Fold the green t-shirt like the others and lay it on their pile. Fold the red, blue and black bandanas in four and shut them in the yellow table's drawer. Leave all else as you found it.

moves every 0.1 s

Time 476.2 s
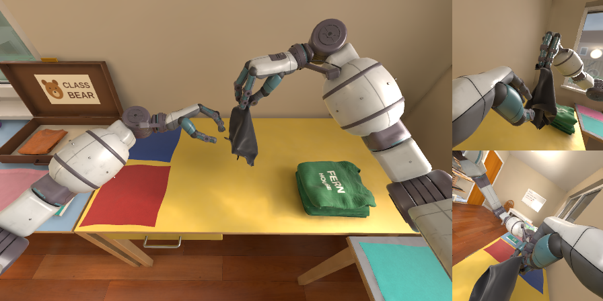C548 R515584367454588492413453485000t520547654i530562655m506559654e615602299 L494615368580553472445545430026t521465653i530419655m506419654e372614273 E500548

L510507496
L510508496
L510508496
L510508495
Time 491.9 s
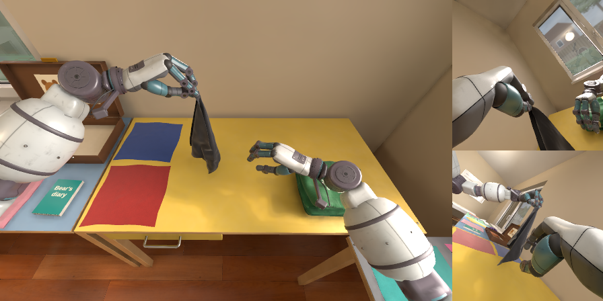C548 R528632349432564536443424530030t522533653i530583654m506583654e625639225 L478575368573564524439577480000t518446652i531438655m505440653e362605268 E500548

hold
hold
hold
hold
hold
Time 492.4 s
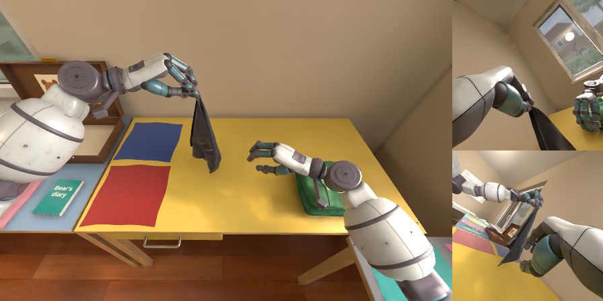C548 R528632349432564536443424530030t522533653i530583654m506583654e625639225 L478575368573564524439577480000t518446652i531438655m505440653e362605268 E500548

Re505497502
R499499500e512491504
Re517487505
Re517485506
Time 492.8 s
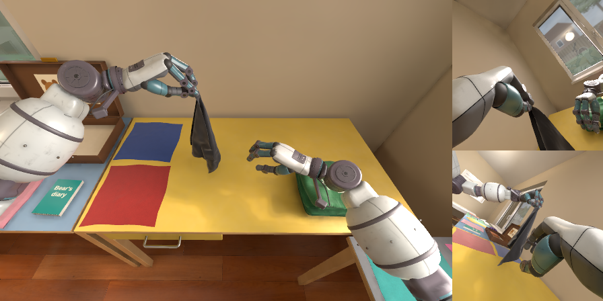C548 R528631349433565536443424530030t522533653i530583654m506583654e629636226 L478575368573564524439577480000t518446652i531438655m505440653e362605268 E500548

R499501500497502503500e512489502
R495501500493505508500t500506499i500497500m500498500
R492502499490507511500t500501500i500499500m500499500
R490501499488508512500t500504500i500498500m500499500
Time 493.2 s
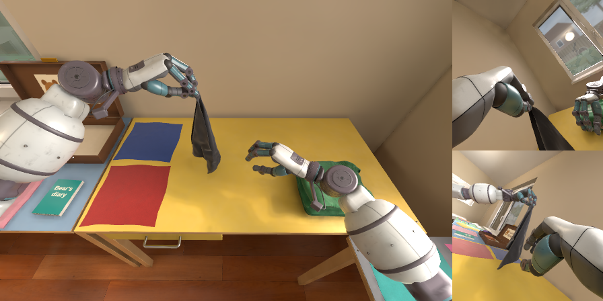C548 R525632349428561534454422542026t522535653i530582654m506582654e631635225 L478575368573564524439577480000t518446652i531438655m505440653e362605268 E500548

R491500499488508512500t501511498i500493499m500496499e500501493
R491501499488508512500t500499500i500499500m500499500e501500493
R491501499488509512500m500501500
R490500499488509512500
